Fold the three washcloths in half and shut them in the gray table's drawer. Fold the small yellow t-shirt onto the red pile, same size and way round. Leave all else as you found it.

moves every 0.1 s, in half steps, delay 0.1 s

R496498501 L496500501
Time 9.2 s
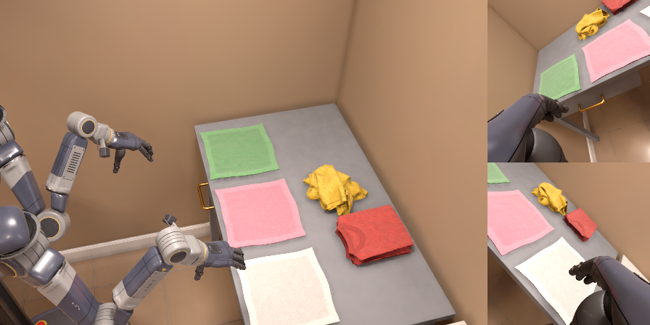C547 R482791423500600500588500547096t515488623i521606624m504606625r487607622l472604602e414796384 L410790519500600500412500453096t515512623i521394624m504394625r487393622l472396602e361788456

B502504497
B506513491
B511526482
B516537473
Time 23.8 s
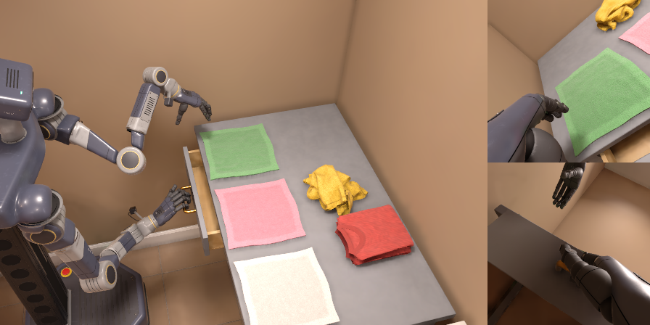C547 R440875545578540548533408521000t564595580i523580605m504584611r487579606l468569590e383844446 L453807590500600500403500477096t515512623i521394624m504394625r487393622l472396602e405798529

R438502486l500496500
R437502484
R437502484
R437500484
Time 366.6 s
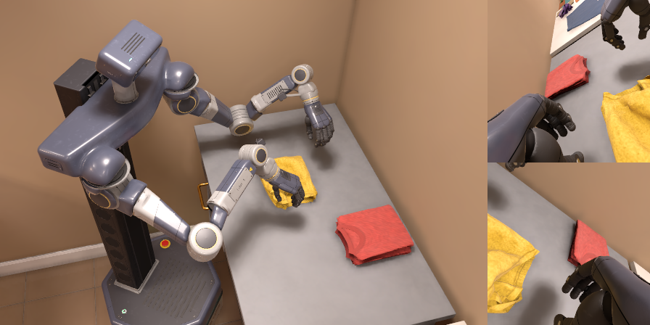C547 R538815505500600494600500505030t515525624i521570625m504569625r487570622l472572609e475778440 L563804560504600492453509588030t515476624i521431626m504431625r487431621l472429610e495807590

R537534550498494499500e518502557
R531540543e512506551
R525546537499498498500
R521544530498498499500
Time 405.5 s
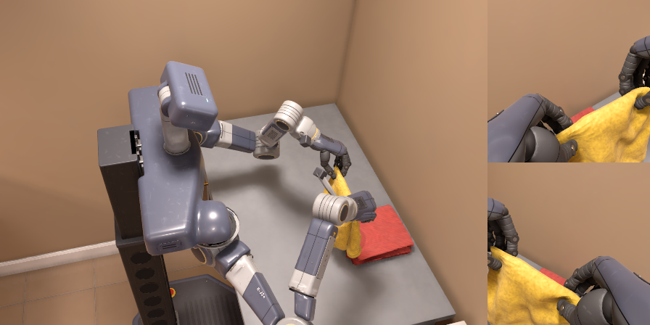C547 R575772458499591540593486533003t519543622i522562626m504559625r488555622l473556610e527768364 L568772489517592464402514487003t514458622i521440625m503439625r487444622l473444609e517795543

R498500499516516512500 L497500503482486503500
R498498499513514511500 L497500503482486503500
R498498501508508506500 L497498503488490501500
R498498501
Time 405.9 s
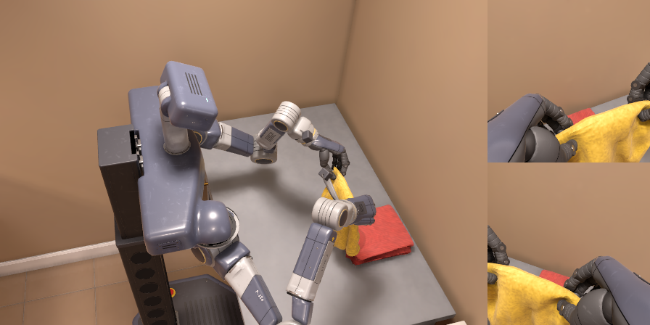C547 R575772458497587550597491522003t519543622i522562626m504559625r488555622l473556610e526771364 L568772489520586454403509476003t514458622i521440625m503439625r487444622l473444609e516798542

hold
hold
hold
hold
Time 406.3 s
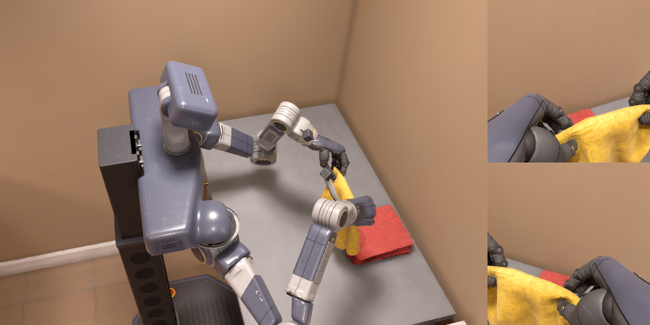C547 R575772458497586550597491522003t519543623i522561626m504559625r488555622l473556610e526771364 L568772489520586453404509475003t514458622i521440625m503439625r487444622l473444609e516798542

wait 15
Ri498481493
hold
hold
hold
Ri498481493l500499500
hold
hold
Rm501492497
hold
hold
Ri500480492m500492496
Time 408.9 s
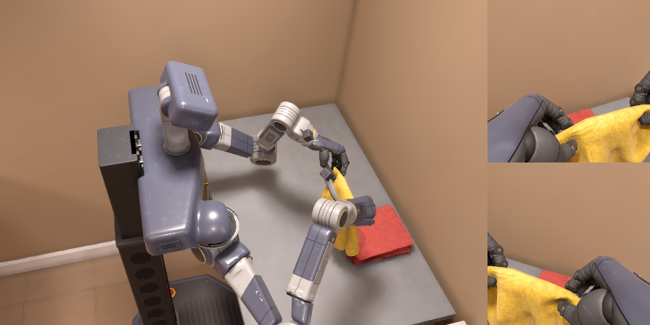C547 R575772458497586550597491522003t518542623i521561626m504558625r488555622l473555610e526771364 L568772489520586453404509475003t514458622i521440625m503439625r487444622l473444609e516798542

hold
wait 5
R503514503 L504514505500502500500
R507528504501498502500 L508528506501502502500
R512534505 L510534507
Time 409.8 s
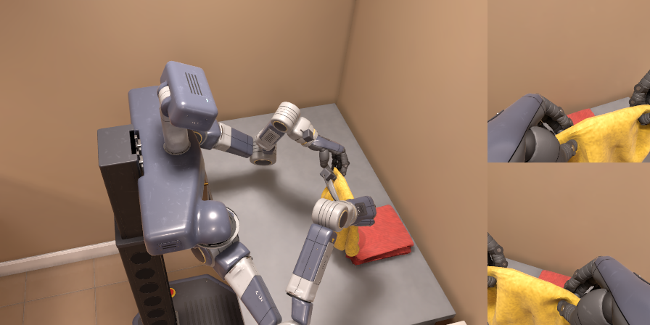C547 R576774458496586550597491522003t518542623i521561626m503558625r488555622l473555610e525773364 L568774489519586453403508475003t514458622i521440625m503439625r487444622l473444609e514800542

R511536503499498502500e497516503 L510536507499502502500
R511534503e496512501 L512534507
R514530504499500502500 L512530507
R516526504499498502500 L514526506501502502500
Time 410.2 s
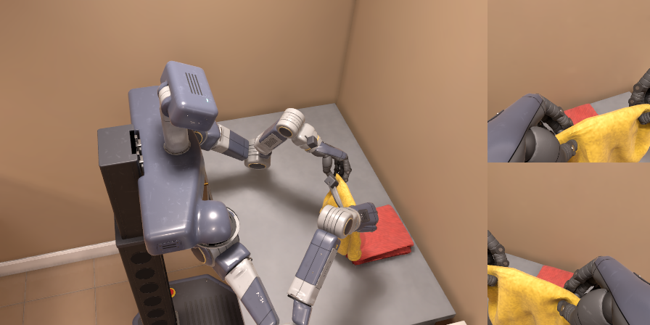C547 R579782459494586550597494523003t518542623i521561626m503558625r488555622l473555610e525777365 L571782490517586452403507476003t514458622i521440625m503439625r487444622l473444609e510805543

R518522505499498502500 L517522508499502504500
R521516507499498502500 L521516509499502504500
R522512506499498504500 L524512510499502502500e501496510
R525508508499496504500 L524508510499502504500
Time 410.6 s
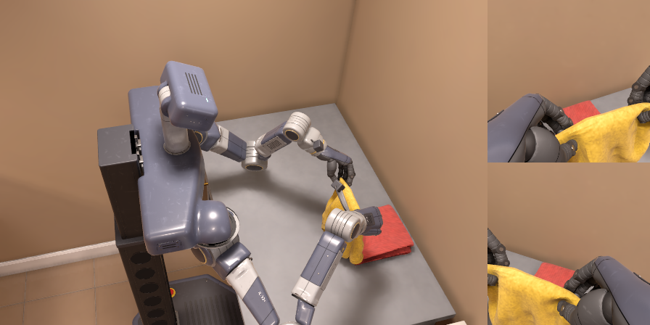C547 R583786460491587549597496525003t518542623i521561626m503558625r488555622l473555610e527778367 L576786491514587452403503478003t514458622i521440625m503439625r487444622l473444609e509806543

R525506508497496505500 L526504511499504504500
R527502509497496505500 L528502511499504504500
R529502508498496507500 L528502511500504506500
R529502508 L528502511498504507500
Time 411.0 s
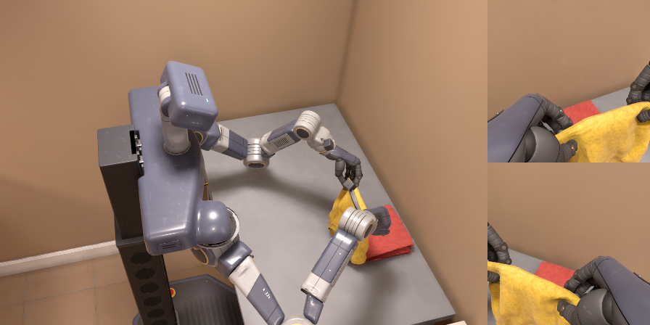C547 R589788462485587548596501528003t518542623i521561626m503558625r488555622l473555610e532777371 L582788492509587451402499480003t514458622i521440625m503439625r487445622l473444609e511803544

R527504509499498504500 L528504511498504507500
R527506509498496507500e522486519 L528508511499504504500
R529510508495496505500 L528510511499504504500
R529512508497496505500 L528510511500504506500
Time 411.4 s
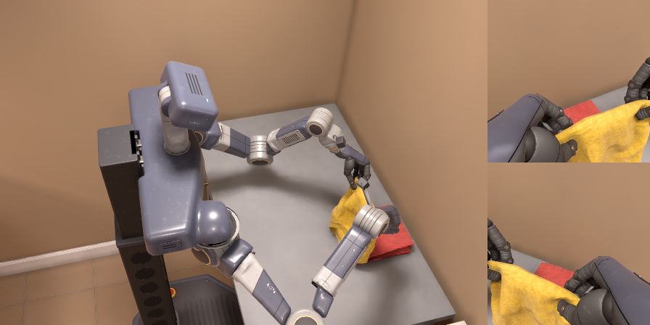C547 R596790463480587546595506530003t518542623i521561626m503558625r488554622l473555610e536774375 L588790494503586450402494484003t514458622i521440625m503439625r487445622l473444609e514800544

R527514509497496505500 L528512511502504506500
R527514509497496505500 L527514509502504506500
R527514509495496505500 L527514509500502506500
R527516509 L525516509501502504500
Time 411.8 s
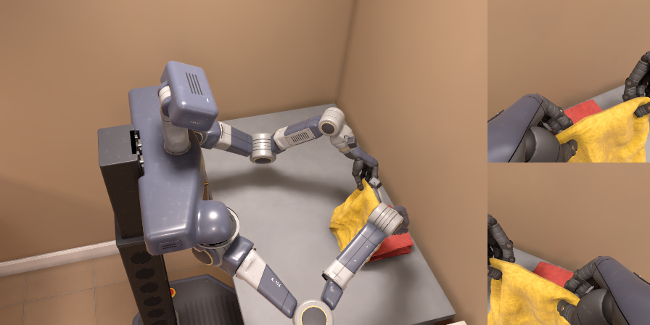C547 R602793465475587543594511533003t518542623i521561626m503558625r488554622l473555610e541773380 L595793496497587450402489486003t514458622i521440625m503439625r487445622l473444609e516797543

R525516508496500501500 L524516510502502501500
R522518506496500501500 L523516508
R521518507 L523518508502502501500
R521518507498498501500 L521518509
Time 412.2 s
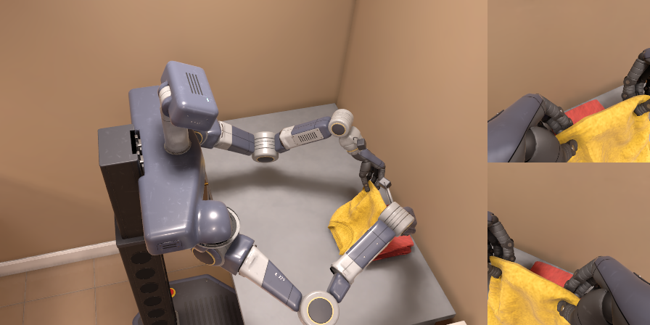C547 R608797466473587541593514533003t518542623i521561626m503558625r488554622l473555610e543774385 L600797497495587451402487487003t514458622i521440625m503439625r487445622l473444609e518795543

R521518507496498501500 L521518509501500502500
R522518506e514490521 L523516508501500502500
R521516507498500501500e512492520 L521516509502502501500
R511508503 L512508505
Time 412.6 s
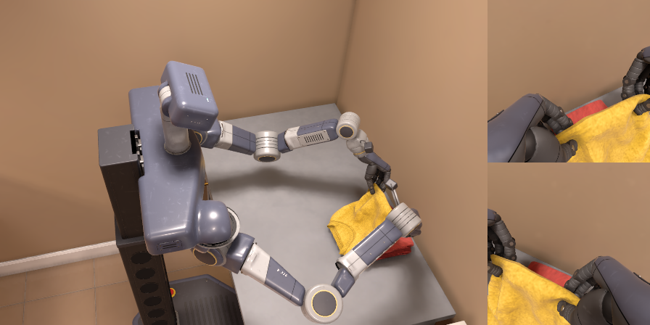C547 R613802468471588539593515534003t518542623i521561626m503558625r488554622l473555610e546773389 L605801499492587452402485488003t514458622i521440625m503439625r487445622l473444609e519793542

L501502504
hold
hold
R498498501
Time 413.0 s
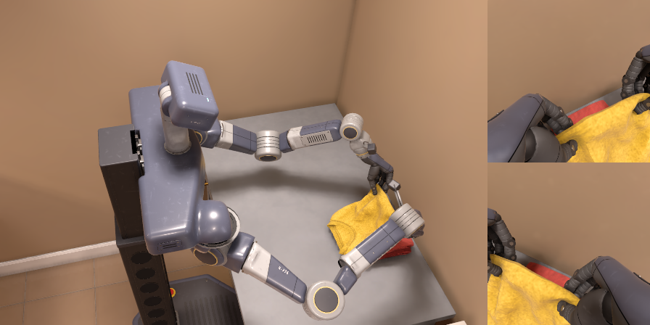C547 R614802468471588539593515534003t518542623i521561626m503558625r488554622l473555610e546773389 L606802499492588453402485488003t514458622i521440625m503439625r487445622l473444609e519793542

hold
hold
hold
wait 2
R507508502498500499500 L507508504502500499500
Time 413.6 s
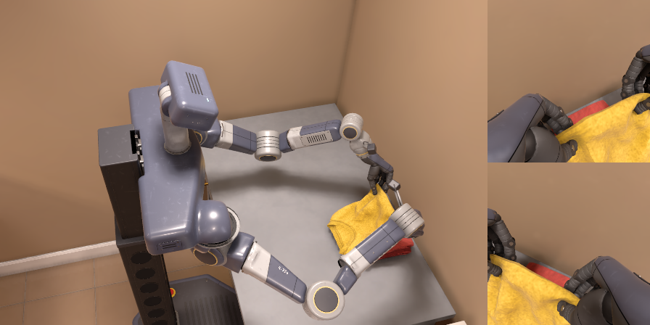C547 R614802468471588539593515534003t518542623i521561626m503558625r488554622l473555610e546773389 L606803499492588453402485488003t514458622i521440625m503439625r487445622l473444609e519793542

R516518506 L516518506
R519524507498500499500 L521522507504498501500
R521522507495502497500 L521522507
R520522505 L518522505504500499500
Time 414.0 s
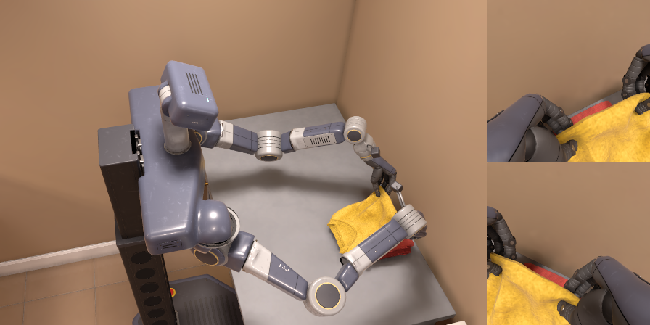C547 R619807469472589536593515533003t518542623i521561626m503558625r488554622l473555610e548773393 L611807500492589455402485487003t514458622i521440625m503439625r487445622l473444609e520791540

R518522505497500497500 L519522507504500499500
R516522506497500497500 L519522507504498499500
R517522508 L519522507504498499500
R516522506496502499500 L516522506504500499500
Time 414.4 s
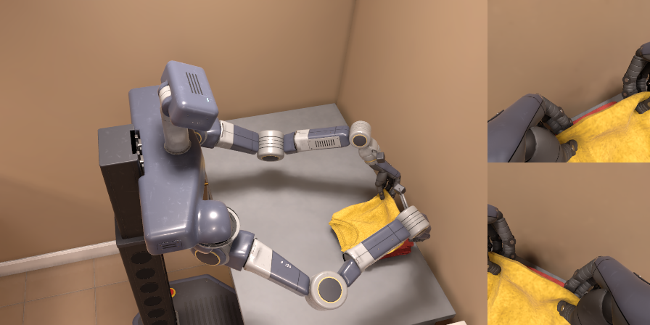C547 R623813471474590535593514533003t518542623i521561626m503558625r488554622l473555610e549774398 L616813502493590457402485486003t514458622i521440625m503439625r487445622l473444609e522790539

R516522506495502497500 L514522506504500499500
R516520506495500495500 L514522506506500498500
R514522504 L514522506506498498500
R512520505497502497500 L512522505504498499500
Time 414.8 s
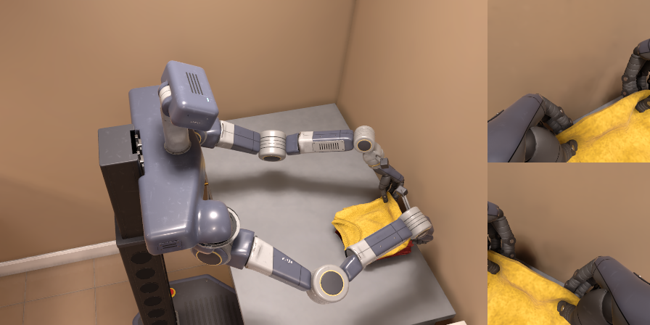C547 R627818472475592532594514532003t518542623i521561626m503558625r488554622l473555610e550775402 L620818503493592461402486486003t514458622i521440625m503439625r487445622l473444609e523788537

R512520505495502497500 L512520505504500499500
R509520504495500497500 L510518506506500498500
R507518504496500495500 L507518504506498498500
R507518502496502495500 L505518503506498498500
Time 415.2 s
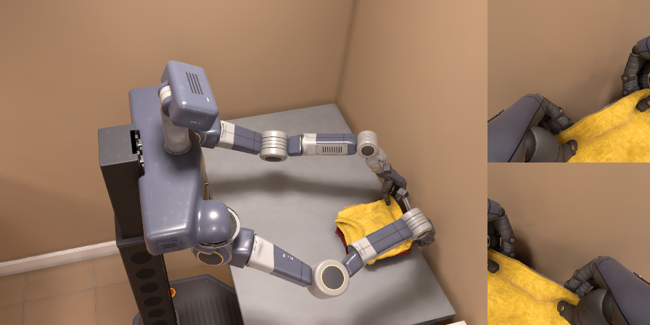C547 R630823473478593529594512531003t518542623i521561626m503558625r488554622l473555610e551776406 L623823504494593464402488485003t514458622i521440625m503439625r487445622l473444609e524787535

R505516503497502497500 L505516505
R501508504498500499500 L501508504
R498502501 L499502502502500499500
hold
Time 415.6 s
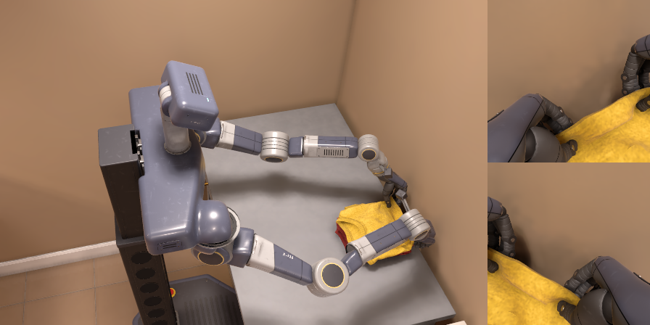C547 R631825473479594528594512531003t518542623i521561626m503558625r488554622l473555610e551776407 L624825504494594466402488484003t514458622i521440625m503439625r487445622l473444609e524786534

hold
hold
L496498501
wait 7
R500498500 L499498502
R501498502499502498500t500520491i499484494m501494497r500500499l500502500 L501498502499498498500t504481492i499514495m501508497r501500499l499498500
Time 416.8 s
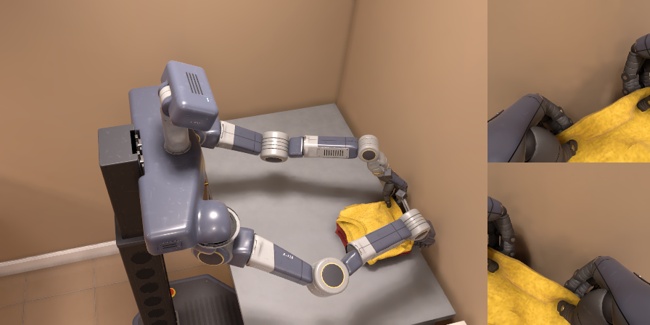C547 R631825473479594528594512531003t518542623i521561626m503558625r488554622l473555610e551776408 L624825504494594466402488484003t514458622i521440625m503439625r487445622l473444609e524786534

R501498502t498505497i500492497m501499499r500504500l500505500 L501498502t502495498i500506498m501503498r501497499l499495500
R502500499t497493501i500499499m500503500r500507500 L501500504t501508502i500498500m501499500r500493499l499492500
R502498501501500498500t497486501i500505499m500507500r500511500l500510500 Lt501514502i500494500m500495500r500492500l500492500
R501498502t496489502i500503500m500504501r500505500l500506500 L501498502499500498500i500496500m500497500
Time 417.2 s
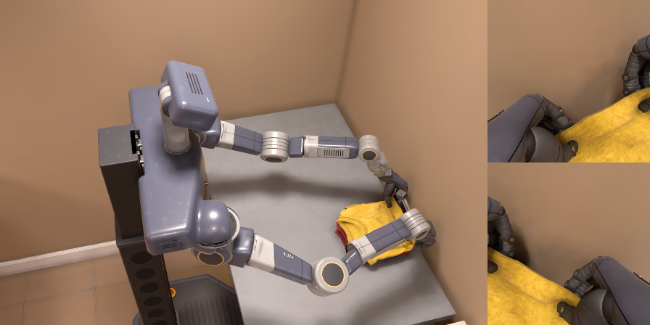C547 R632825473480594528595511530008t517538623i521561625m504560625r488559622l472559610e551776408 L625825504495594466402489484008t515462623i521439625m504439625r487440621l472438609e525786534

R501498502t497484501i500510500m500509501r500509500l500510500 L500498500t500516500i500491500m500492500r500491500l501491500
R501498502t499492500i500506500m500506500l500508500 L500498500t500508500i500495500m500495500l500493500
Rt500496500 Lt500503500r500495500
hold
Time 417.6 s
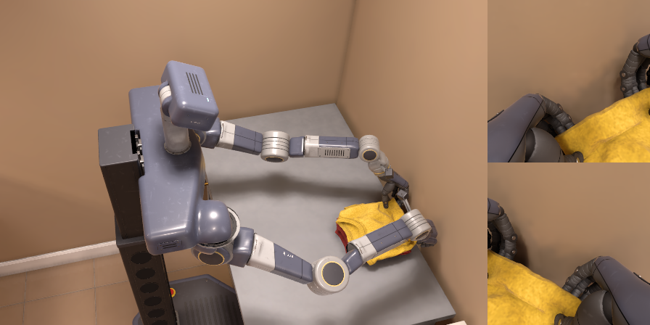C547 R633825473481594528595510530031t514523624i521569625m504569625r488569622l472571610e551776409 L626825505496594466402490484031t515477624i521431625m504431625r487431621l473429609e525785533

hold
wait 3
L494500502
hold
hold
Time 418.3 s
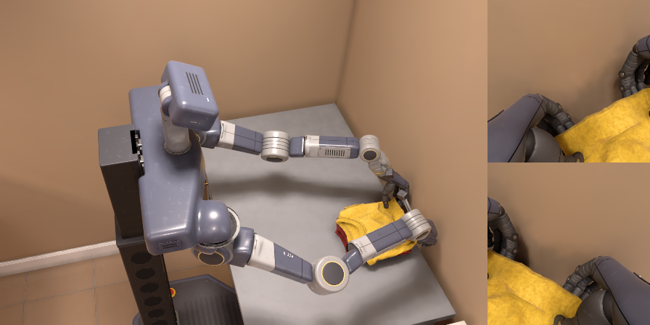C547 R633825474481594528595510530031t515524625i521570625m504570625r488570622l472572610e551776409 L625826505496594466402490484030t515476624i521431625m504431625r487430622l472428609e525786534

hold
R498486499499500498500e501488498 L497484503501500498500
R498472499501502496500 L497470503503498495500
R498466499501502496500 L497466503501498496500
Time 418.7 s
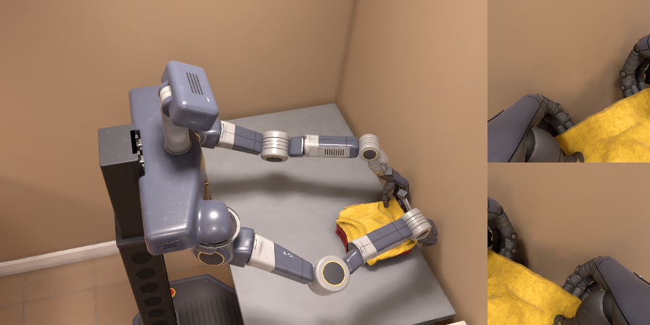C547 R633823473483594529595509529031t515524625i521570625m504570625r488570622l472572610e551775407 L626823505498594467402492483030t515476624i521431625m504431625r487430622l472428609e524786534

R497466497501502496500 L495468504501498496500
R496466495501502496500 L493466506501498496500
R492464492501500496500t500499500i500501500m500501500r500501500l500501500 L487464506501500496500t500502500i500498500m500498500r500499500l500498500e499498517
R484458488500498494500 L479460506505502495500
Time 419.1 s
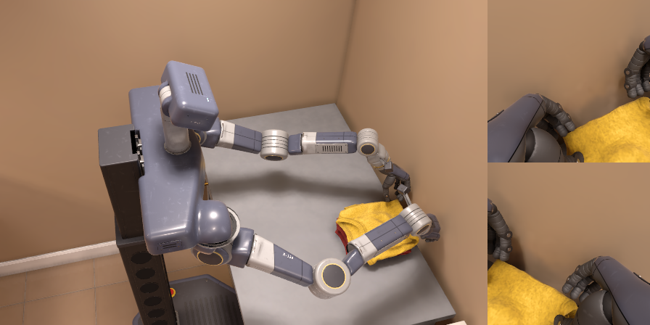C547 R633816472486595529596505529031t515524625i521570625m504570625r488570622l472572610e551773403 L625815506501594467402495482030t515476624i521431625m504430625r487430622l472428609e524786537

R477454484497494490500t500497500i500503500m500503500r500503500l500503500 L471456506507506494500t500503500i500497500m500497500r500497500l500497500
R469452479495492491500 L464452506507508494500
R466450476493494491500t501496500i500503500m500503500r500504500l500504500e489480460 L459450509509508495500t500503500i500497500m500497500r500497500l500497500
R464452475495494491500i500502500m500502500e488478458 L455452510509506495500r500498500
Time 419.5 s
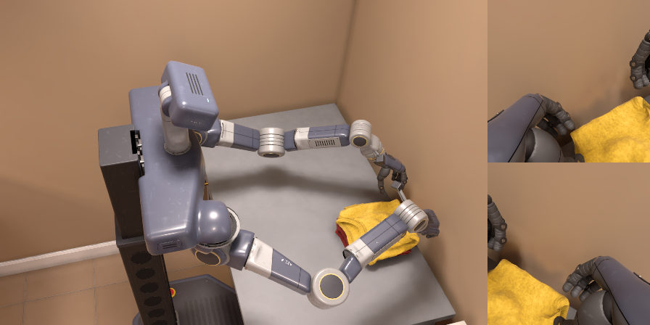C547 R628805468491596526595500533037t515521624i521573625m504573625r488573622l472575610e549770394 L618805507504596473401500487036t515479624i521428625m504427625r487427622l472425609e521789542

R459456472495492491500 L451456510509506495500t500502500
R453462465492492492500t500499500 L443462512512508497500r500499500
R447466461486492494500 L435466512515508500500
R443472458484492494500 L429472514515508502500
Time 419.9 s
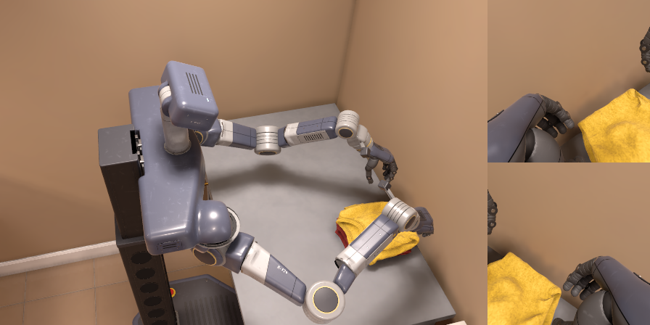C547 R618797460497598519592496538040t515519624i521574625m504574625r488575622l472577610e544767383 L606797510506598481400504492039t515480624i521426625m504426625r487425622l472423609e518792547

R440476457486494496500 L426476517515508502500
R440476455486494496500e468482453 L424476517515508502500e485506527
R440474455486492494500e467478455 L423476515517506501500e487502527
R440476455486492494500e465482458 L423478515517506501500e488500524
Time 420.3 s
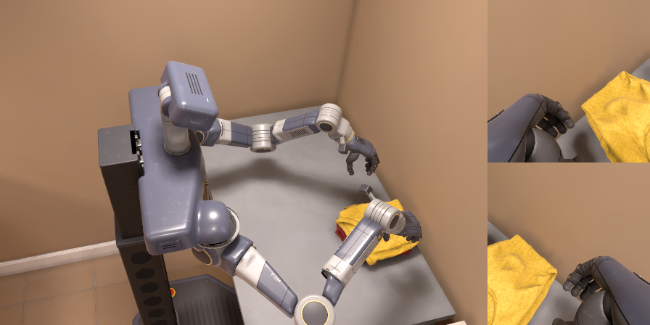C547 R606792449501600508590496543040t515519624i521574625m504574625r488575622l472577610e536763372 L590792514505600493400505497040t515481624i521426625m504426625r487425622l472423609e514794553

R443478458486494496500e467486464 L429480514515506502500
R464486475491496498500e483492482 L457486510
R488496493e497494497 L485494504502502501500
Re502496501 L499500502501502502500
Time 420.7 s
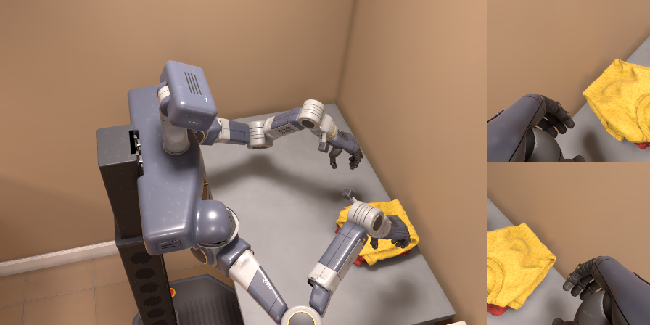C547 R598789443503600502589496546040t515519624i521574625m504574625r488575622l472577610e531761367 L580789516504600500400504500040t515481624i521426625m504426625r487425622l472423609e513794556

hold
R498502501500502500500t500498500i500503500m500503500r500502500l500502500 L500502500498498501500t500503500i500497500m500497500r500498500l500497500
R506522500507508502500 L507524502492492500500
R517548501514514506500t500496500i500504500m500504500r500503500l500503500 L517550508485486500500t500504500i500496500m500496500r500496500l500496500
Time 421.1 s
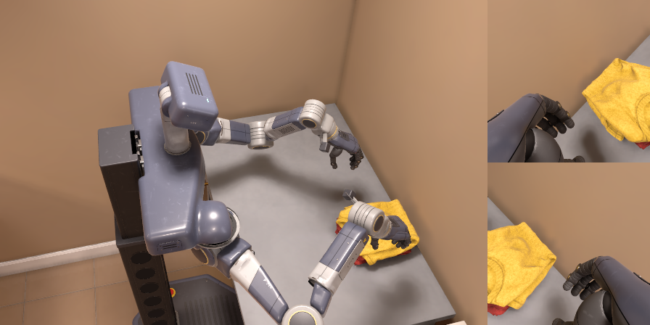C547 R599791443502600504590496544043t515518624i521576625m504576625r488577622l472579610e531763367 L581791516504600497400503498043t515482624i521424625m504424625r487424622l472421609e512795555

R524562504517518508500t500496500i500503500m500503500r500503500l500503500 L524562510483482499500t500503500i500497500m500497500r500496500l500497500
R524562504517520508500t500496500i500503500m500503500r500504500l500504500 L525562509481480499500t500504500i500497500m500497500r500496500l500497500
R521560502517520508500t500496500i500504500m500504500r500504500l500504500 L524562510481480499500t500504500i500496500m500496500r500496500l500496500
R519560503517520508500e496538509 L519562509481480499500
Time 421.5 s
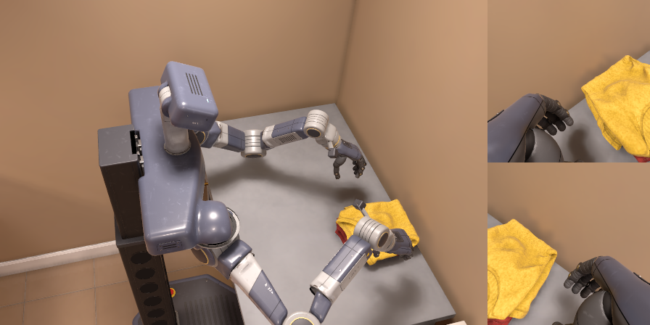C547 R604805444497599517595498530052t515514624i521580625m504580625r487581622l472583610e531774369 L587805518505599484401502484051t515486624i521420625m504420625r487419622l473417609e506805553

R519560503515518508500t500496500i500504500m500504500r500504500l500504500 L519560507481480499500t500504500i500496500m500496500r500496500l500496500
R518558503514518506500 L518558505483482499500i500497500
R512556505511514503500 L517556501489488499500
R508554508506508500500 L514554498493492498500
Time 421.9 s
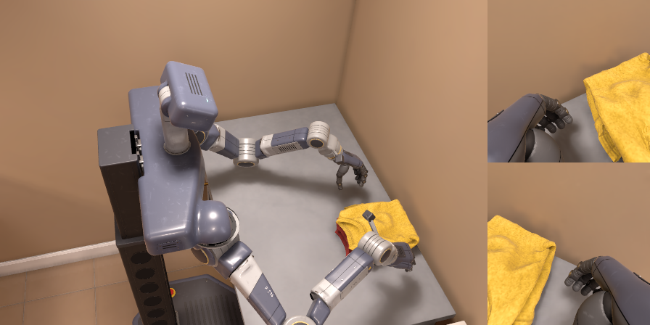C547 R608818445495596528598500518059t515510625i521584625m504584625r487584622l472587610e529782371 L591818518508596473404500471059t514490624i521416625m504416625r487416622l472413609e500811550

R505550509504504501500t500499500 L510552493495496497500
R501546512504504501500e497522511 L506546492495496497500e484512494
R500528508 L503528497
hold
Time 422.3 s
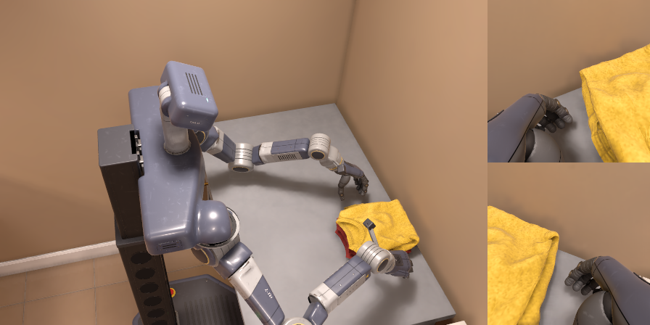C547 R609828447495595531599501515060t515509625i521584625m504584625r487584622l472587610e528787373 L594828517510595470405500468059t514490624i521416625m504416625r487415622l472413609e497814548

hold
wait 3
R500496500 L500498500
hold
hold
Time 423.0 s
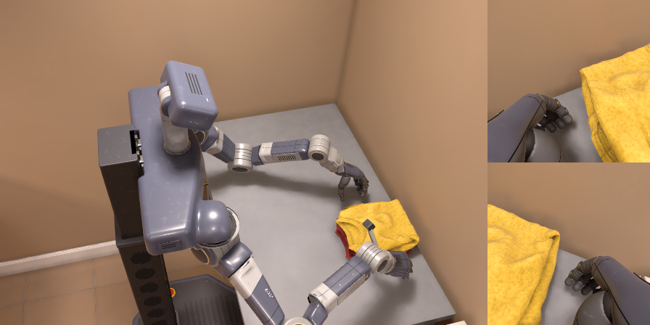C547 R610828447495595530599500515060t515509625i521584625m504584625r487584622l472587610e529787373 L594828517510595471405500468059t514490624i521416625m504416625r487415622l472413609e497814548

hold
R496502507t500503500i500498500m500499500r500499500l501499500 L498502494t501496500i500502500m500501500r500504500l500504500
R496508516t501508500i500496500m500498500r500498500l500497500 L501506487t501488499i500506500m500503499r500506500l500506500
R495510518t500503500i500498500m500499500 L502510485t500494500i500505500m500505500r500505500l500504500
R494508516t501510499i500494500m500496500 L502510485t500496500i500505500m500505500r500505500l500503500
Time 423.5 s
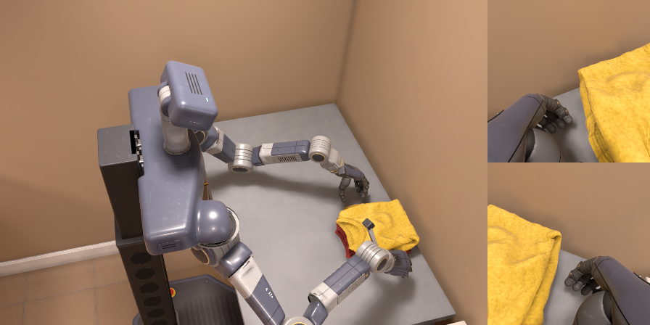C547 R609829449495595530599500515054t515514625i521581625m504583625r487583622l472585610e529788374 L594829515510595471405500468050t515484624i521419625m504418625r487420622l473418610e497814547

R494504516t500497500i500501500m500499500 L500504485i500504500m500505500r500504500l500503500
R494500516 L499500488t500499500i500501500m500501500
R494498514 L501498489t501487498i500506499m500503499l500502500
R495498512 L501498489t500499500i500501500m500502500
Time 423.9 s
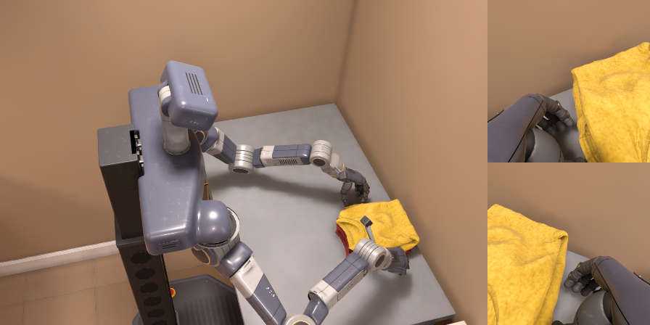C547 R609830452495595530599500515053t515513625i521581625m504581625r487583622l472584610e530788376 L595830512510595471405500468044t515482624i521423625m504422625r487424622l473421610e498814546

R496498514 L501498489t500493499i500505500m500503500r500505500l500506500
R496496514 L501498489t499506501i500499501m500501501r501500500l500501500
R494496514 L501498489i500499500r500499500
R494498514 L499498490t500505501
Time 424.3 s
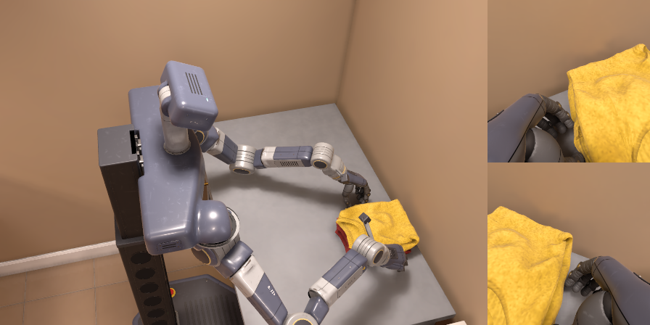C547 R608830455495595530599500515055t515512625i521582625m504582625r487583622l472584610e531789377 L596830509510595471405500468037t515478624i521426625m504425625r488426622l473424610e499814545

R496498514 L499498490
R495498512 L501498489
R495498512e507494504 L501498489
R494498514 L501498489
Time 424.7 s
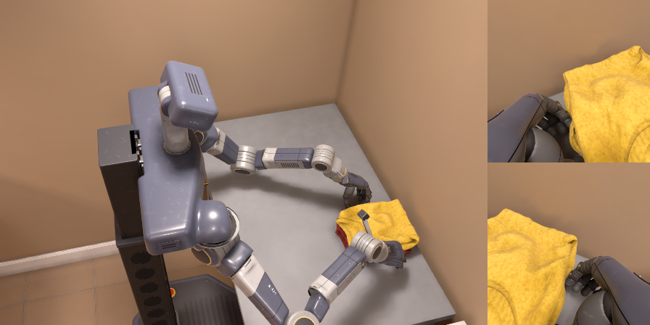C547 R607830458495595530599500515055t515512625i521582625m504582625r487583622l472584610e532788378 L596830507510595471405500468042t515481625i521425625m504425626r487424622l473423610e500813544

hold
L498498499
hold
hold
R498500501
